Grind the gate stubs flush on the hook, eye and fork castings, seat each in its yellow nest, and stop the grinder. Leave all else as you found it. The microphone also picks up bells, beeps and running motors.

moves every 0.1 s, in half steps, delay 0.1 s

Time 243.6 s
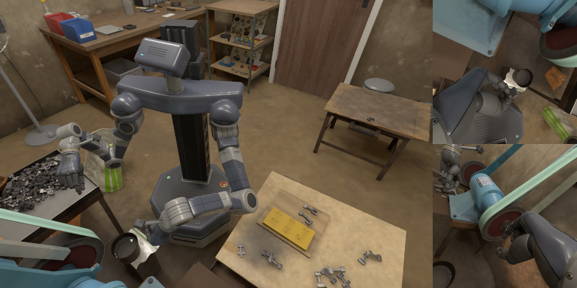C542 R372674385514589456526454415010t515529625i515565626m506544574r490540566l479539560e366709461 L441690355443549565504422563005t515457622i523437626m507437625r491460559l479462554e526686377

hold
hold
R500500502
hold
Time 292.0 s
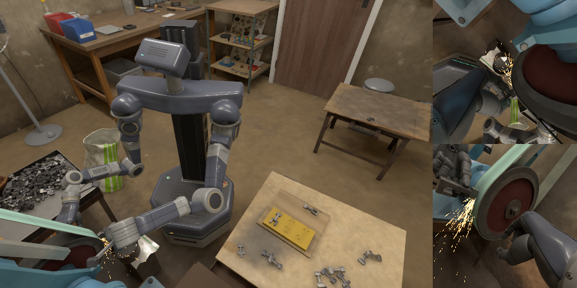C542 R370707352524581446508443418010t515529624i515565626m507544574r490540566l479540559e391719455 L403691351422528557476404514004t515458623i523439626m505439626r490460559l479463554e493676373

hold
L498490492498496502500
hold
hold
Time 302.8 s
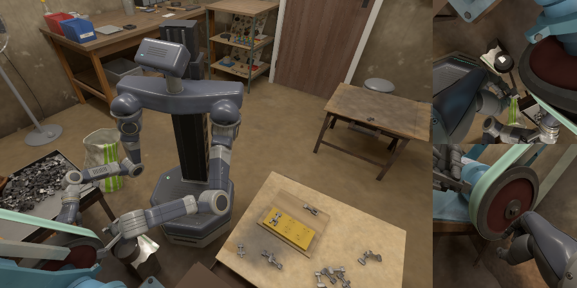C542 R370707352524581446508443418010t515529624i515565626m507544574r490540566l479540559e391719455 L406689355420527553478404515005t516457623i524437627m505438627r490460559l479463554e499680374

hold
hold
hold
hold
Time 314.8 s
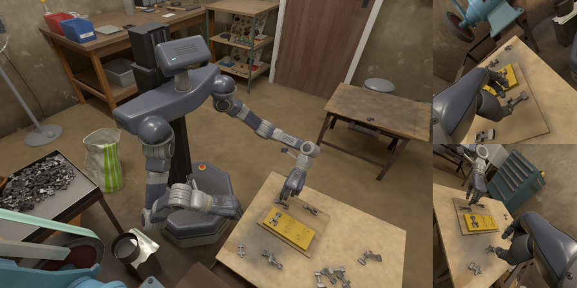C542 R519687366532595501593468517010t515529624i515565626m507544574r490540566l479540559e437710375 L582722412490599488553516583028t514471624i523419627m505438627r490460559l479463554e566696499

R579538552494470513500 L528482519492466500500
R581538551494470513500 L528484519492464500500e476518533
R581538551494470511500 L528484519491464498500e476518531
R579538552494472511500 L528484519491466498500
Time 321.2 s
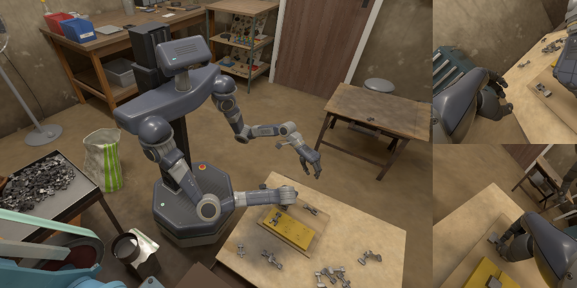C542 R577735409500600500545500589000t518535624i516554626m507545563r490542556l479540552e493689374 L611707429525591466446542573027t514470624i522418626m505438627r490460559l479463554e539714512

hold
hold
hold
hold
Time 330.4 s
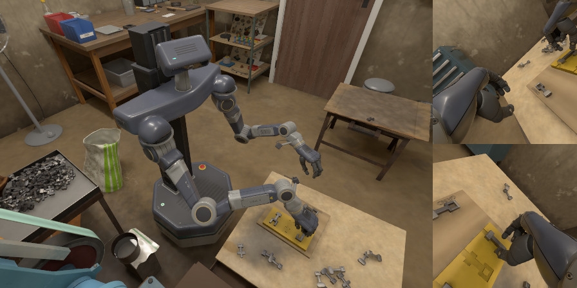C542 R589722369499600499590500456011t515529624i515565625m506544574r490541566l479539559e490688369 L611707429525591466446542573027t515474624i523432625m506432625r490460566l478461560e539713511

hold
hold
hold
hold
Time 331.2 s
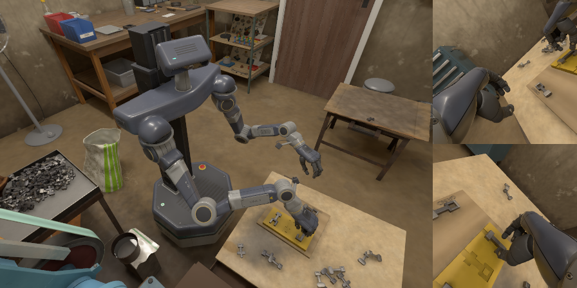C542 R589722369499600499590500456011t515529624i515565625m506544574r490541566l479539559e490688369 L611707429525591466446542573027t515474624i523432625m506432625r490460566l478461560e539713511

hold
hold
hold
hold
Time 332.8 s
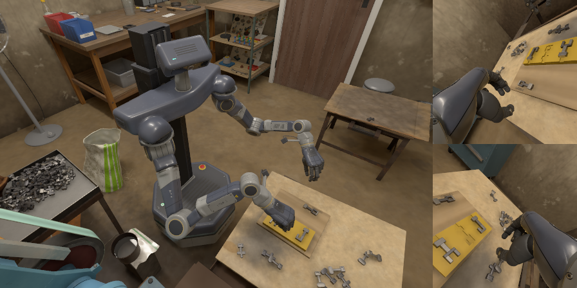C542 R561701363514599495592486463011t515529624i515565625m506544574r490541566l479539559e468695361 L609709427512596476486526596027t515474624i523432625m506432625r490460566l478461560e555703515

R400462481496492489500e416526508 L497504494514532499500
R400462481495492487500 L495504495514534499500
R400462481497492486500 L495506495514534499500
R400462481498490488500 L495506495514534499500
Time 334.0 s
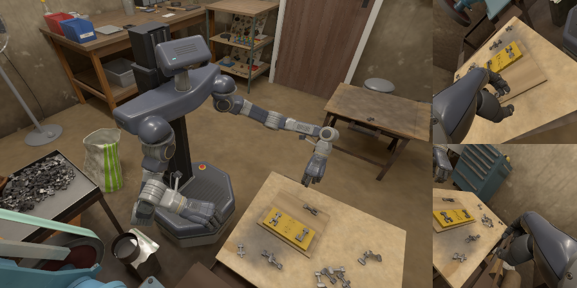C542 R499676351544589491588455482011t515529624i515565625m506544574r490541566l479539559e425709379 L607714424503600502558497581027t515474624i523432625m506432625r490460566l478461560e576681500

L498500500504506499500
hold
hold
hold
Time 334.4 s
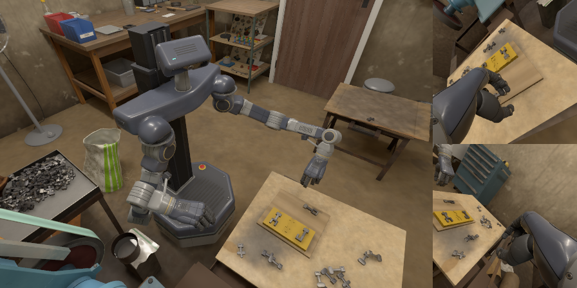C542 R494674350546588492587453484011t515529624i515565625m506544574r490541566l479539559e422709380 L607714424503600505562494578027t515474624i523432625m506432625r490460566l478461560e577679497

R498498500
hold
L500500502
hold
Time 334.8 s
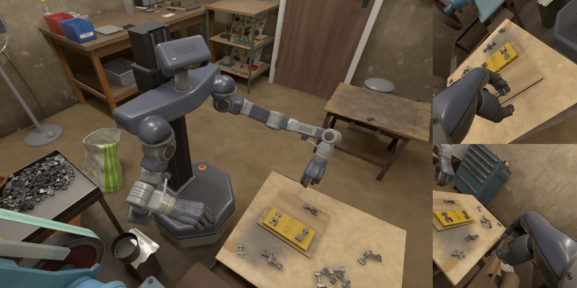C542 R494674349546588492587453484011t515529624i515565625m506544574r490541566l479539559e422709380 L607714424503600505562494578027t515474624i523432625m506432625r490460566l478461560e577679497

L498498502
hold
hold
B500500497
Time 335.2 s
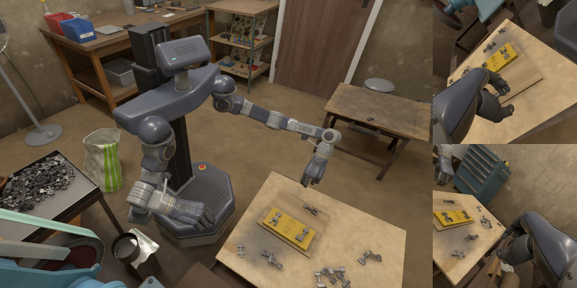C542 R494674349546588492587453484011t515529624i515565625m506544574r490541566l479539559e422709380 L606714424503600505562494578027t515474624i523432625m506432625r490460566l478461560e577679497

B500500484
B500500470
B500500464
B500500472
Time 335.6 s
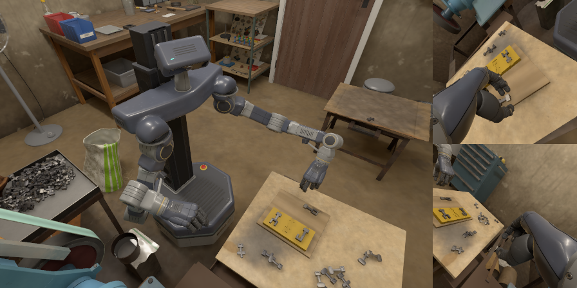C542 R487674348545588489586453479011t515529624i515565625m506544574r490541566l479539559e418709382 L604714416504600504567494574027t515474624i523432625m506432625r490460566l478461560e578679492

hold
hold
L500500502
hold
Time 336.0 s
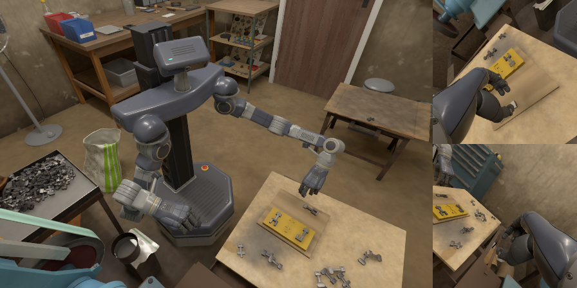C542 R482674347545588488585453476011t515529624i515565625m506544574r490541566l479539559e414709384 L602714411504600504569494572027t515474624i523432625m506432625r490460566l478461560e579679486

hold
hold
L520524478
L539548460
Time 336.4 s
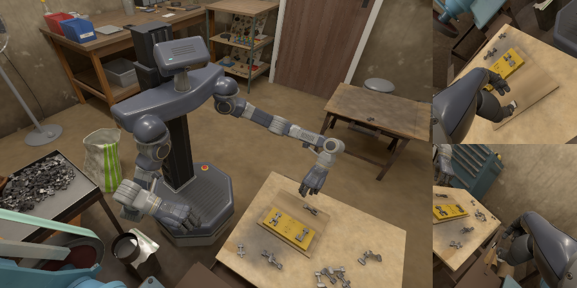C542 R482674347545588488585453476011t515529624i515565625m506544574r490541566l479539559e414709384 L602714410504600504569494572027t515474624i523432625m506432625r490460566l478461560e579679486

L534558465
L519552482
L507532495
hold
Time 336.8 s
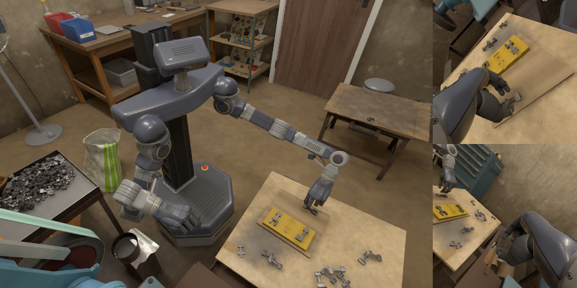C542 R483674347545588488585453476011t515529624i515565625m506544574r490541566l479539559e414709384 L608725404503600505569494572027t515474624i523432625m506432625r490460566l478461560e579677476

hold
hold
hold
hold
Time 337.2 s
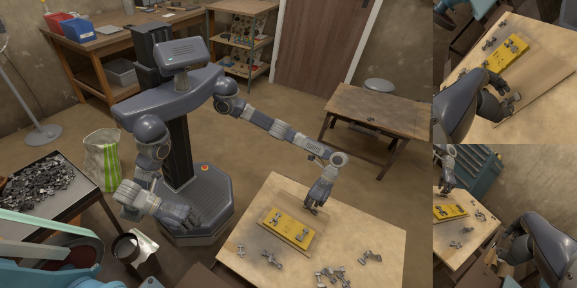C542 R482674347545588488585453476011t515529624i515565625m506544574r490541566l479539559e414709384 L609727404504600504569494572027t515474624i523432625m506432625r490460566l478461560e578677475

L498498500
L498498498
hold
L500498500
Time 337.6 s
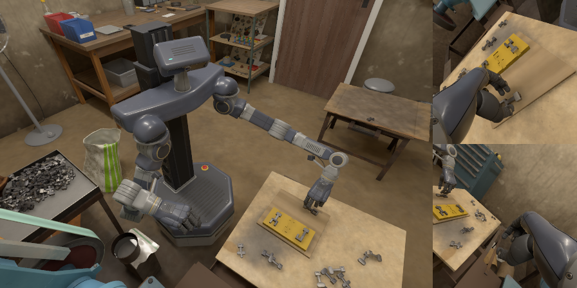C542 R482674347545588488585453476011t515529624i515565625m506544574r490541566l479539559e414709384 L608727404504600504569494572027t515474624i523432625m506432625r490460566l478461560e578677475

hold
hold
L500512492
L501524485498502500500
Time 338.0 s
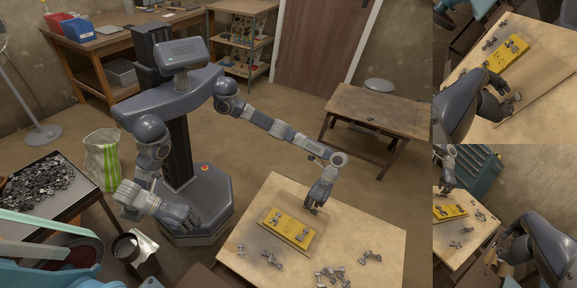C542 R482674347545588488585453476011t515529624i515565625m506544574r490541566l479539559e414709384 L609726404504600504569494572027t515474624i523432625m506432625r490460566l478461560e578677475

L502526487
L501522496
L500520500
L498516502
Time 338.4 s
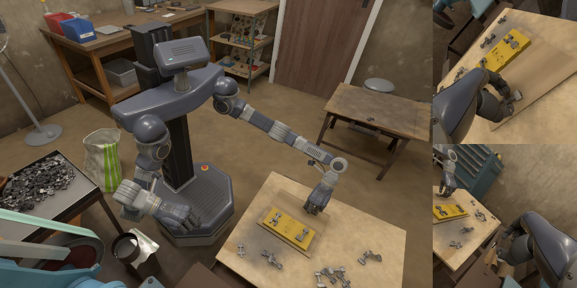C542 R482674347545588488585453476011t515529624i515565625m506544574r490541566l479539559e414709384 L609732401503600503570495571027t515474624i523432625m506432625r490460566l478461560e577677471

L498512502
L498510502
hold
hold
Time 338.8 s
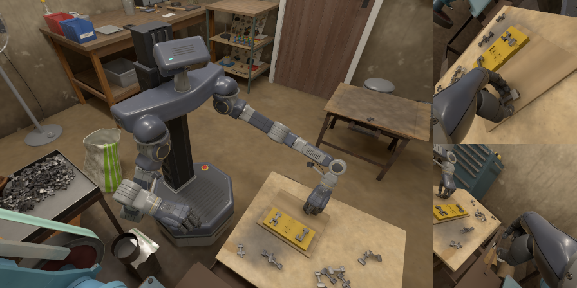C542 R482674347545588488585453476011t515529624i515565625m506544574r490541566l479539559e414709384 L609735401503600503570495571027t515474624i523433625m506432625r490460566l478461560e577678471

Lt500498500i500502500m500503500
Lt500496500i500504500m500504500
Lm500504500
L500502502t500496500i500505500m500504500
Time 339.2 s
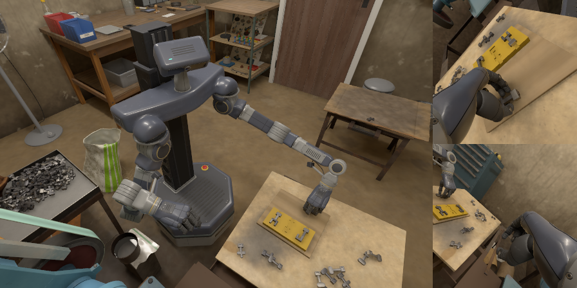C542 R482674347545588488585453476011t515529624i515565625m506544574r490541566l479539559e414709384 L609735401503600503570495571022t515471624i523434625m506435625r490460566l478461560e577678471

Lt500497500i500505500m500504500
Lt500497500i500506500m500505500
Lt500497500i500507499m500499500
Lt500496500i500508499
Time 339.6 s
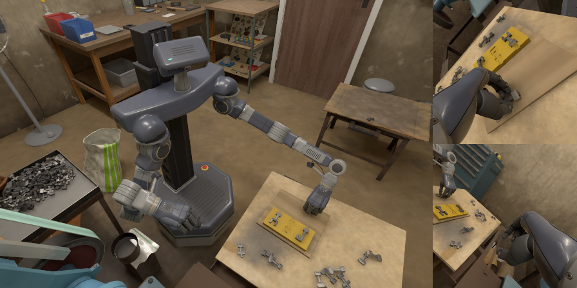C542 R482674347545588488585453476011t515529624i515565625m506544574r490541566l479539559e414709384 L609735401503600503570496571015t515468624i524436626m507439626r490460566l478461560e576678470

Lt500501500i500508499
Lt500493498i499506498m500506499l501500499
Lt501483494i498510496m499511496r500500497l501500497
Lt503475490i497512495m499513495
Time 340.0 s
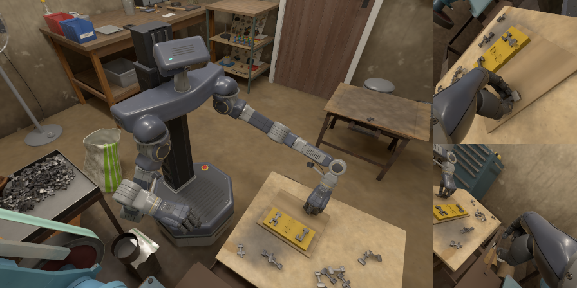C542 R482674347545588488585453476011t515529624i515565625m506544574r490541566l479539559e414709384 L609735401503600503570496571012t515466624i524440626m507439625r490460566l479461559e577678470

Lr500500497l501500497
Li499508497m499513494r500500497l500500498
Ll500500498
Lr500500497l500500498
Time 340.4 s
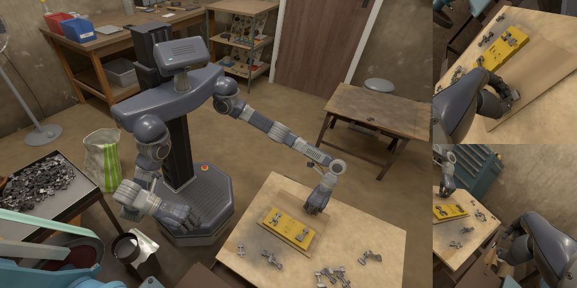C542 R482674347545588488585453476011t515529624i515565625m506544574r490541566l479539559e414709384 L609735401504600503570495571008t515464623i523444624m506439625r491460561l479461555e577678471

hold
Lt502478491r500499498l501501500
Li499506498
hold
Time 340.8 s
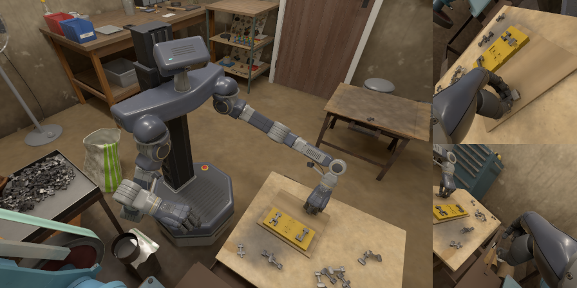C542 R482674347545588488585453476011t515529624i515565625m506544574r490541566l479539559e414709384 L609735401504600503570495571008t515464623i523444624m507439625r491460559l479461554e577678471

hold
hold
hold
hold
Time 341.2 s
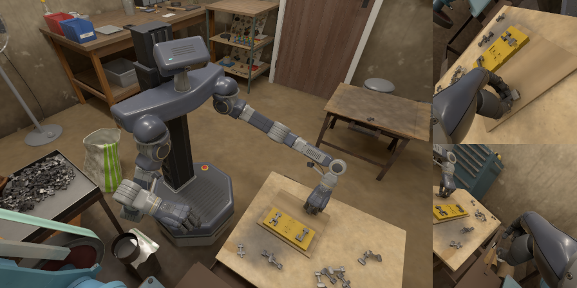C542 R482674347545588488585453476011t515529624i515565625m506544574r490541566l479539559e414709384 L609735401504600503570495571008t515464623i523444625m507439625r491459559l479462554e577678471

hold
hold
hold
hold
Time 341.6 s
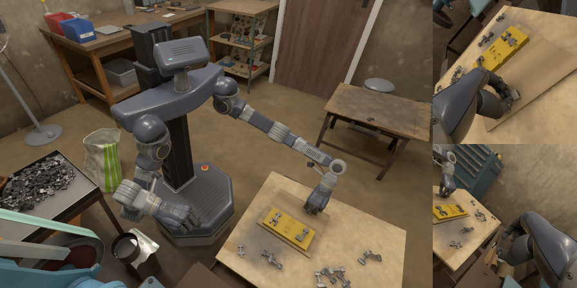C542 R482674347545588488585453476011t515529624i515565625m506544574r490541566l479539559e414709384 L609735401504600503570495571008t515464623i523444625m506439625r491459559l479462554e577678471

hold
hold
hold
hold
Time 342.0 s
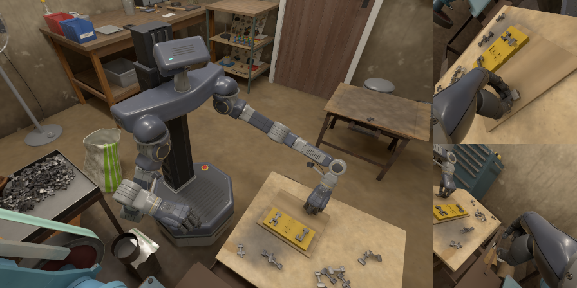C542 R482674347545588488585453476011t515529624i515565625m506544574r490541566l479539559e414709384 L609735401504600503570495571008t515464623i523444625m506439625r491459559l479462554e577678471

L498474502
R500500500 L495442505500498500500
R498500500 L484416513500488500500e514498550
L470408524500476500500
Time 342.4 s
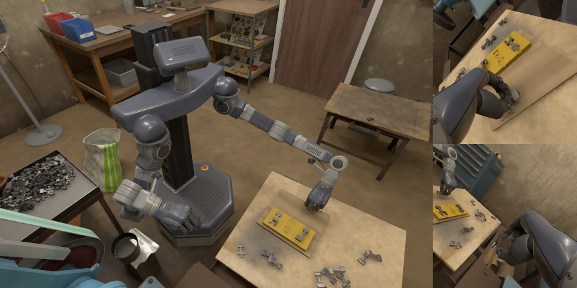C542 R483674347545588488585453476011t515529624i515565625m506544574r490541566l479539559e414709384 L609730402503600503570495571008t516464623i523443625m506440625r491459559l479462554e577677473

L459422520500470500500
L456444506500466500500
L456466494500464502500
L457478488500464502500
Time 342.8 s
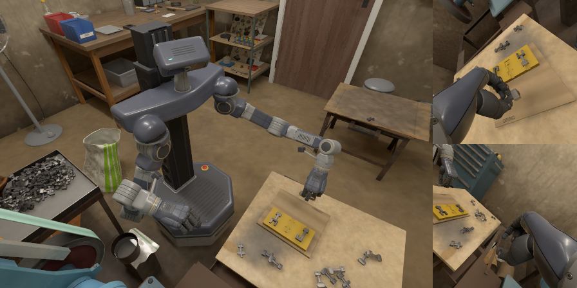C542 R482674347545588488585453476011t515529624i515565625m506544574r490541566l479539559e414709384 L600713405503600504550495586008t516464623i523443625m506440625r491459559l479462554e578681486

L457484486500462500500
L454488485500462500500
L454488485498462502500e490516510
L456488484498462502500
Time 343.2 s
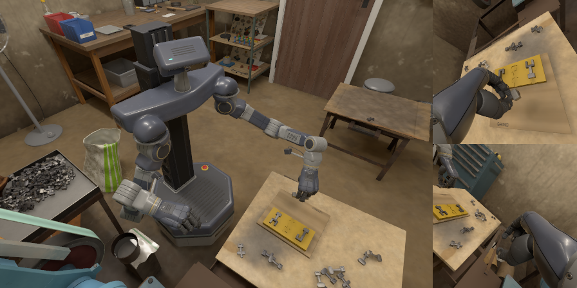C542 R482674347545588488585453476011t515529624i515565625m506544574r490541566l479539559e414709384 L590710401501600505524495597008t516464623i523443625m506440625r491459559l479462554e575687489

L456488484500462500500
L454488483500462500500
L454486483500462500500
L454486485500462502500
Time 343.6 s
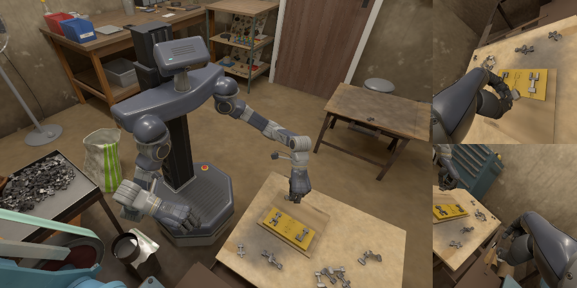C542 R482674347545588488585453476011t515529624i515565625m506544574r490541566l479539559e414709384 L582708398500600505499495600007t516464623i523443625m506440625r491459559l479462554e573689490

L458488486504464507500
L462490485507468513500
L464488485509470517500
L467490486510470520500
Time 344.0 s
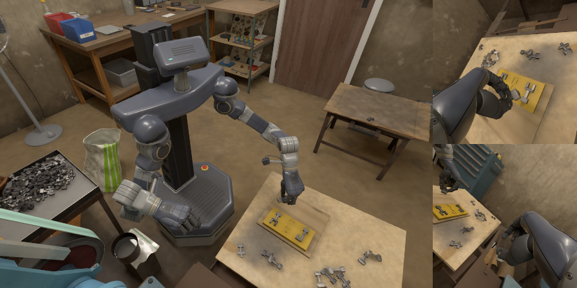C542 R482674347545588488585453476011t515529624i515565625m506544574r490541566l479539559e414709384 L572705394491599507470490595007t516464623i523443625m506440625r491459559l479462554e572690484

L469490488509470523500
L469490488509470523500
L467490488511472522500e500488467
L467490486511472522500e498488470
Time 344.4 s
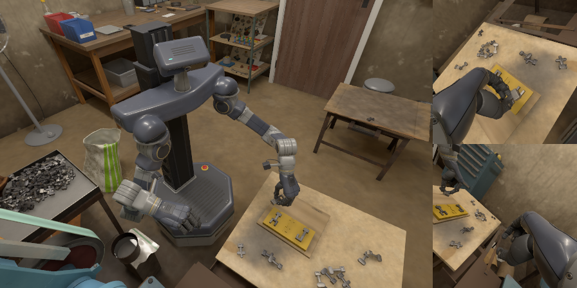C542 R482674347545588488585453476011t515529624i515565625m506544574r490541566l479539559e414709384 L564703391473596510452477585007t516464623i523443625m506440625r491459559l479462554e572688476

L469490488509472523500e494494471
L467490488509470523500e492498471
L467492488511470522500
L467492488511472522500
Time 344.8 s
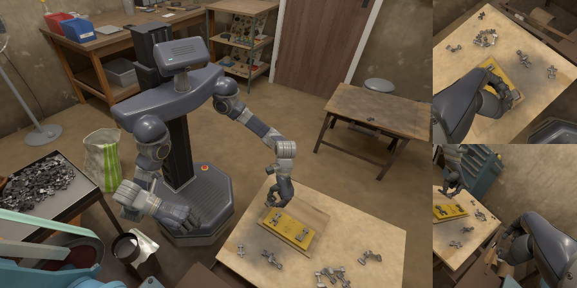C542 R482674347545588488585453476011t515529624i515565625m506544574r490541566l479539559e414709384 L556701388454589509440462571007t516464623i523443625m506440625r491459559l479462554e571687470

L467492490509472523500
L467492490509472523500
L467492490511470522500
L467492490511470522500e495494487
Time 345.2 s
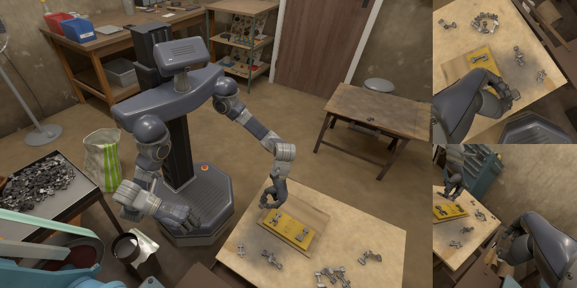C542 R482674347545588488585453476011t515529624i515565625m506544574r490541566l479539559e414709384 L548699385439579504435447554007t516464623i523443625m506440625r491459559l479462554e568687464

L466492490509472523500e503488493
L467490490508472521500e507486495
L467492490509472523500e505490495
L467492490509470523500e496498493
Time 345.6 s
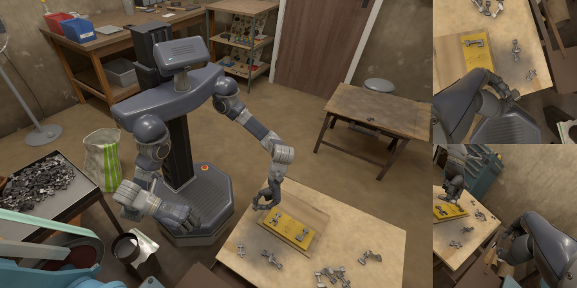C542 R482674347545588488585453476011t515529624i515565625m506544574r490541566l479539559e414709384 L541697382427568494435432535007t516464623i523443625m506440625r491459559l479462554e568685462

L466492490511470522500
L464492493511472522500
L466492492509472523500e497502496
L466492490509472523500e502500500
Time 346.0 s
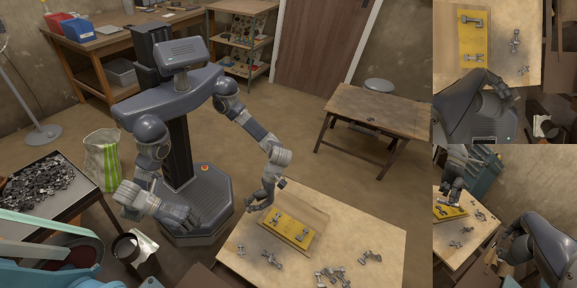C542 R482674347545588488585453476011t515529624i515565625m506544574r490541566l479539559e414709385 L533695380419555481442420515007t516464623i523443625m506440625r491459559l479462554e566686460

L466492490509470523500e493506495
L464492491509470523500
L464492493509472523500
L466492492511472522500
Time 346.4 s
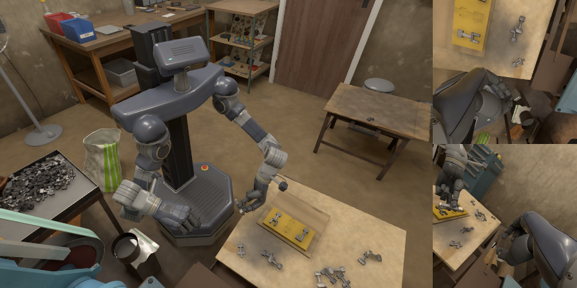C542 R482674347545588488585453476011t515529624i515565625m506544574r490541566l479539559e414709384 L525694376416543466455411498007t516463623i523443625m506440625r491459559l479462554e565688459

L464492493511472522500
L466492492508472521500
L479494496505482513500
hold
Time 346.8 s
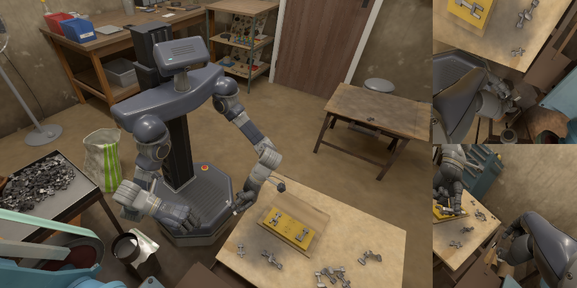C542 R482674347545588488585453476011t515529624i515565625m506544574r490541566l479539559e414709384 L518692374419533452472405484007t516463623i523443625m506440625r491459559l479462554e560692458

hold
hold
hold
hold
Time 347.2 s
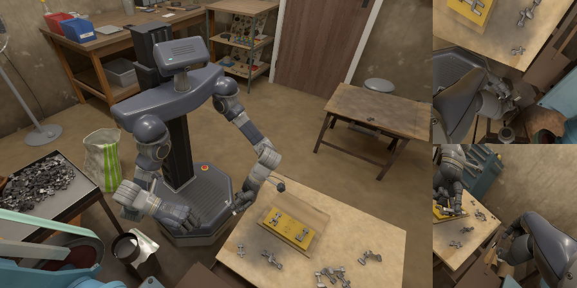C542 R482674347545588488585453476011t515529624i515565625m506544574r490541566l479539559e414709384 L517692374419532451473405483007t516463623i523443625m506440625r491459559l479462554e560692458

hold
hold
B500500498
B500500492
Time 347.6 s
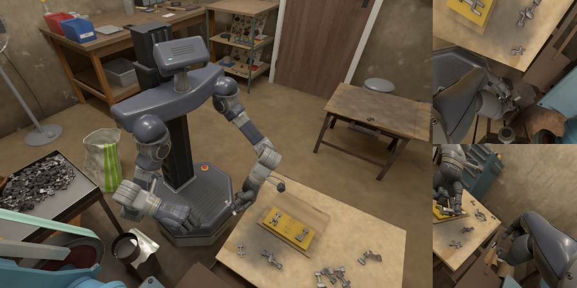C542 R482674347545588488585453476011t515529624i515565625m506544574r490541566l479539559e414709384 L518692374419532451472405483007t516463623i523443625m506440625r491459559l479462554e560692458

B500500483
B500500473
B500500464
B500500455
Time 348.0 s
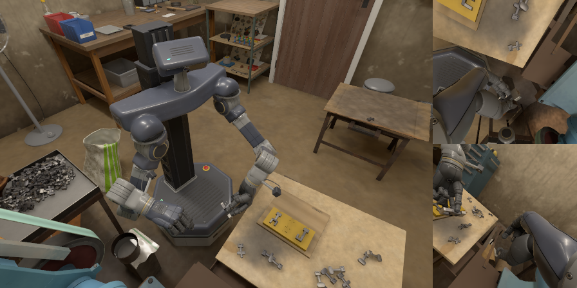C542 R475674346544588485583453471011t515529624i515565625m506544574r490541566l479539559e410709387 L512692371416532456472405485007t516463623i523443625m506440625r491459559l479462554e559692453

B500500447
B500500440
B500500434
B500500429
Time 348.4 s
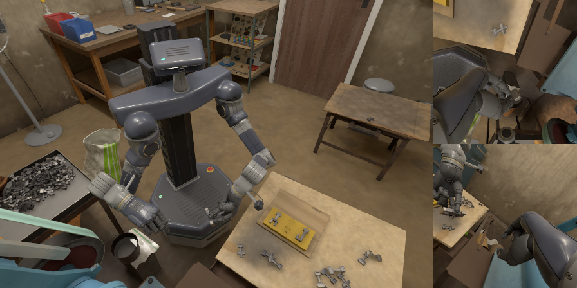C542 R454674345541588478577453457011t515529624i515565625m506544574r490541566l479539559e398709396 L495692364410532471469405490007t516463623i523443625m506440625r491459559l479462554e556692438

B500500425
B500500422
B500500420
B500500419
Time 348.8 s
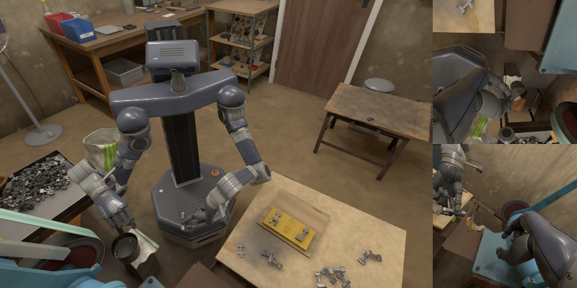C542 R426674350535588469565453441011t515529624i515565625m506544574r490541566l479539559e384709412 L470692359406532492468405497007t516463623i523443625m506440625r491459559l479462554e547692418

B500500420
B500500422
L502498502 B500500425
B500500429
